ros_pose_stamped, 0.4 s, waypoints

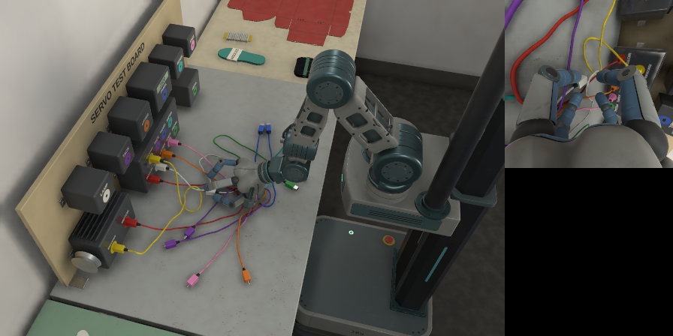R 521 190 858, 84 5 -53, 42 -68 60, 43, tips 0 -31 158, 31 0 158, 0 31 157, -31 0 158. Base. Camera 223 992 1932, 15 -63 -76, -97 -24 1
pose: {position: {x: 0.5207, y: 0.1905, z: 0.8576}, orientation: {x: 0.798, y: 0.360, z: 0.452, w: 0.170}}
gripper: {position: 0.0428}
thumb: {thumb_x: 0.0000, thumb_y: -0.0311, thumb_z: 0.1576}
index: {index_x: 0.0308, index_y: 0.0000, index_z: 0.1576}
middle: {middle_x: 0.0000, middle_y: 0.0307, middle_z: 0.1574}
ring: {ring_x: -0.0308, ring_y: 0.0000, ring_z: 0.1578}
base: {forward: 0.0000, left: 0.0000, turn_left: 0.000}

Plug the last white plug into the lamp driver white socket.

pose: {position: {x: 0.5481, y: 0.1909, z: 0.8560}, orientation: {x: 0.798, y: 0.358, z: 0.454, w: 0.172}}
gripper: {position: 0.0439}
thumb: {thumb_x: 0.0000, thumb_y: -0.0315, thumb_z: 0.1576}
index: {index_x: 0.0318, index_y: 0.0000, index_z: 0.1582}
middle: {middle_x: 0.0000, middle_y: 0.0312, middle_z: 0.1580}
ring: {ring_x: -0.0320, ring_y: 0.0000, ring_z: 0.1579}
base: {forward: -0.0001, left: 0.0000, turn_left: 0.000}
